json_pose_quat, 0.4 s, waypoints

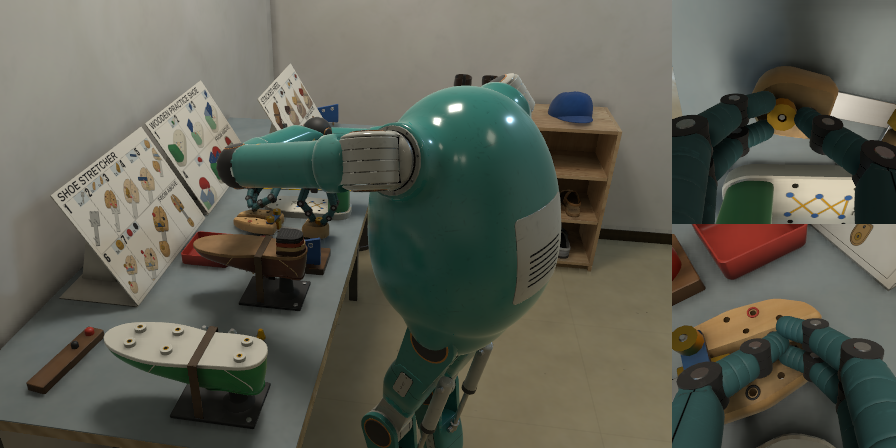R 572 59 52, -2 80 -60, 100 3 0, 0, tips 0 -5 144, 12 3 146, -12 3 145. L 388 -3 58, -1 1 -100, 83 56 0, 13, tips 0 16 145, 12 -14 147, -12 -15 146. Base. Camera -641 1038 834, 60 -64 -48, -73 -68 0
{"right": {"position": [0.572, 0.059, 0.052], "rotation": [0.321, -0.624, -0.641, -0.311], "gripper": 0.000, "thumb": [0.000, -0.005, 0.144], "index": [0.012, 0.003, 0.146], "middle": [-0.012, 0.003, 0.145]}, "left": {"position": [0.388, -0.003, 0.058], "rotation": [0.007, -0.470, -0.882, -0.003], "gripper": 0.013, "thumb": [0.000, 0.016, 0.145], "index": [0.012, -0.014, 0.147], "middle": [-0.012, -0.015, 0.146]}, "base": [0.000, 0.000, 0.000]}

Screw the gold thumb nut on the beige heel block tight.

{"right": {"position": [0.572, 0.058, 0.049], "rotation": [0.323, -0.624, -0.642, -0.307], "thumb": [0.000, -0.004, 0.143], "index": [0.012, 0.002, 0.146], "middle": [-0.012, 0.003, 0.146]}, "left": {"position": [0.387, -0.006, 0.058], "rotation": [0.006, -0.791, -0.612, -0.002], "gripper": 0.000, "thumb": [0.000, 0.005, 0.142], "index": [0.012, -0.007, 0.144], "middle": [-0.012, -0.010, 0.145]}}
